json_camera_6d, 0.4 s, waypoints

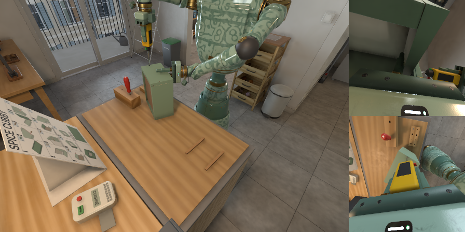R -139 -402 859, -2 73 68, 42 -61 67, 42. L -86 -237 917, -100 5 -5, 0 -73 -68, 16. Base. Camera 704, -1 -73 -68
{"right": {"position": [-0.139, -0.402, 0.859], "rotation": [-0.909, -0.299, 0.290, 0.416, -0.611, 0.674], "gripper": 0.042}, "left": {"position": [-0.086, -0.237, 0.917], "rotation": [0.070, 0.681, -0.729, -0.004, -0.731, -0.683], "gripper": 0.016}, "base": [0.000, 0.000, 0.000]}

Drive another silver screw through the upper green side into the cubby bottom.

{"right": {"position": [-0.138, -0.392, 0.868], "rotation": [-0.903, -0.302, 0.304, 0.429, -0.614, 0.663], "gripper": 0.032}, "left": {"position": [-0.086, -0.236, 0.917], "rotation": [0.070, 0.681, -0.729, -0.001, -0.731, -0.683], "gripper": 0.000}, "base": [0.000, 0.000, 0.000]}
